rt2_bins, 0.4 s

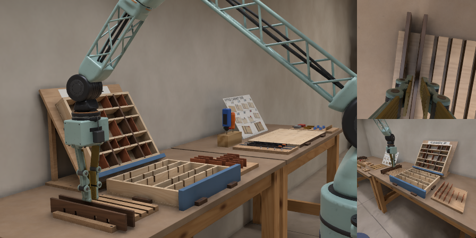R 820 205 85, 0 0 -100, 2 -100 0, 18. Camera -177 1108 477, 58 -81 -12, -82 -58 -2

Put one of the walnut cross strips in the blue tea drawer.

0 128 128 109 128 128 128 228
